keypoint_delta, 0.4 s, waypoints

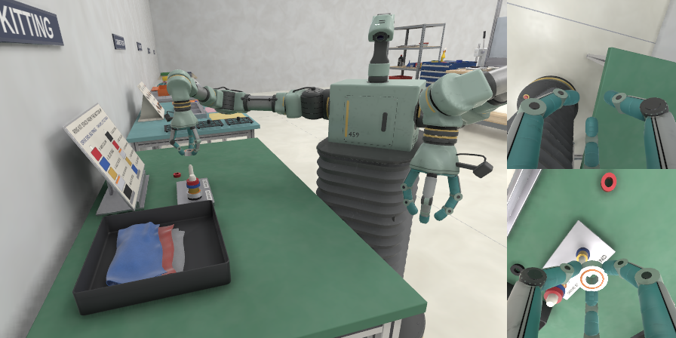R -256 337 1074, 1 100 0, 91 -1 41, 34, tips 0 -23 146, 21 12 146, -23 14 146. L 350 341 571, -9 99 -15, -55 -17 -82, 38, tips 0 27 146, 23 -13 146, -23 -13 146. Base. Camera 481, -2 37 93, 100 5 0

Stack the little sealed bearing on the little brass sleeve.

R503509471512499505484500495t500510496i486493494m515493494 L500500500503501504498499497t500501500i500500500m500500500 B500500500
